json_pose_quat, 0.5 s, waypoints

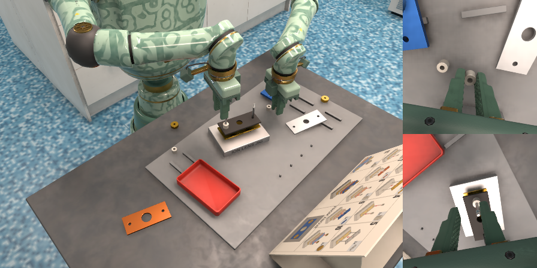R 511 -49 1035, 0 1 -100, -99 16 0, 28. L 512 165 927, 0 1 -100, 99 -16 0, 15. Base. Camera 1038 -434 1668, -57 35 -74, 54 84 -2
{"right": {"position": [0.511, -0.049, 1.035], "rotation": [0.003, -0.649, 0.761, 0.002], "gripper": 0.028}, "left": {"position": [0.512, 0.165, 0.927], "rotation": [0.005, -0.762, -0.647, -0.004], "gripper": 0.015}, "base": [0.000, 0.000, 0.000]}

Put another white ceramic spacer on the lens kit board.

{"right": {"position": [0.505, -0.026, 1.028], "rotation": [0.002, -0.652, 0.758, 0.002]}, "left": {"position": [0.512, 0.164, 0.928], "gripper": 0.011}}
